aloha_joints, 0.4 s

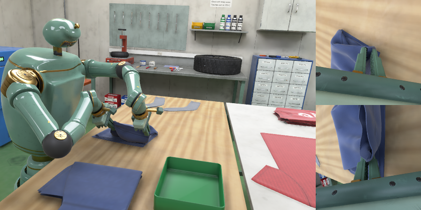R joints 69 31 -75 139 71 -93 128, 380 14 79, 32 55 -77, 8 -83 -55, 5. L joints 111 -15 -115 57 135 -121 105, 553 -4 84, 13 51 -85, -5 -85 -52, 11. Torso joints 232. Base. Camera 794 -1039 525, -18 94 -28, 98 20 5
[1.938, -0.265, -2.011, 0.997, 2.364, -2.120, 1.841, 0.10, 1.209, 0.537, -1.314, 2.423, 1.234, -1.623, 2.235, 0.04, 0.232, 0.000, 0.000, 0.000]

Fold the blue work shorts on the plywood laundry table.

[1.859, -0.324, -2.017, 0.906, 2.317, -2.166, 1.862, 0.05, 1.102, 0.611, -1.308, 2.424, 1.101, -1.473, 2.098, 0.02, 0.231, 0.000, 0.000, 0.000]
